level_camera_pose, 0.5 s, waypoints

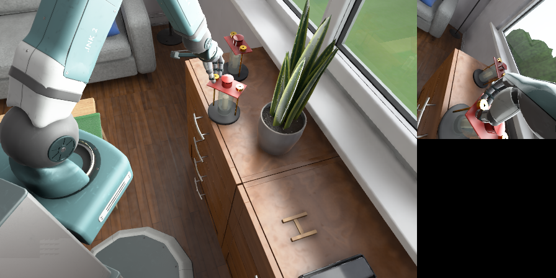R 44 648 749, 17 98 -8, 35 2 94, 21, tips 15 28 124, 21 66 125, 4 63 125. Base. Camera 810, 3 80 59, 100 -3 0
R511662437517598492535502594021t500500500i500500500m500500500 B500500500

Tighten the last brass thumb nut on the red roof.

R511662437517598492535502594002t502522493i500485496m500490497
